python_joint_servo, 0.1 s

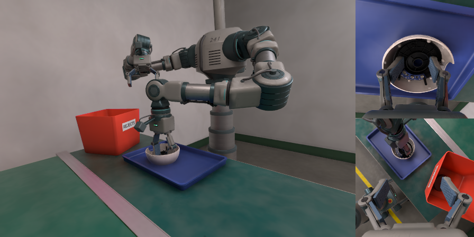R joints 80 38 -66 125 -105 77 24, 438 -17 260, 28 49 -82, 87 -50 0, 96. L joints 56 36 -66 101 -119 95 71, 471 162 23, 0 0 -100, 25 -97 0, 57. Torso joints 321. Camera 768 681 264, -56 -80 -19, -81 58 -6
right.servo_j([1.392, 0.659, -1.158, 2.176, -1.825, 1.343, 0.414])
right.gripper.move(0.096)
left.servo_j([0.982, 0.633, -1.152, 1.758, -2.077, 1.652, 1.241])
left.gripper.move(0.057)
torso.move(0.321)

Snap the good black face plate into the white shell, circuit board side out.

right.servo_j([1.394, 0.658, -1.157, 2.174, -1.823, 1.344, 0.414])
left.servo_j([0.985, 0.628, -1.159, 1.757, -2.078, 1.658, 1.239])
left.gripper.move(0.051)
